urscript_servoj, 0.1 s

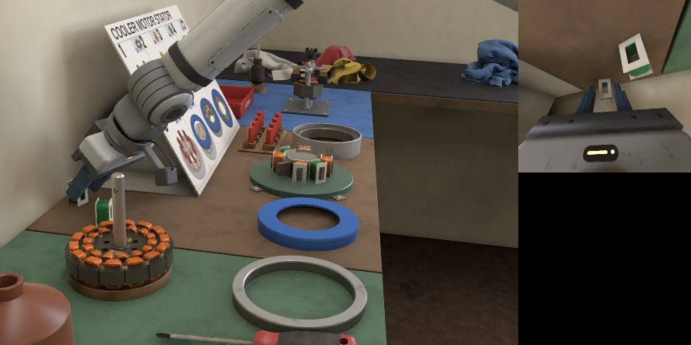R joints 4 62 72 -61 17 -102, 852 -105 29, 58 -29 -76, 45 89 0, 34. Torso joints 481. Camera 581 747 382, 1 -94 -34, -100 -2 5
servoj([0.0611, 1.0757, 1.2568, -1.0574, 0.2932, -1.7875])
rq_move(177)
set_torso([0.481])

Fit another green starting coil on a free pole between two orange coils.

rq_move(222)
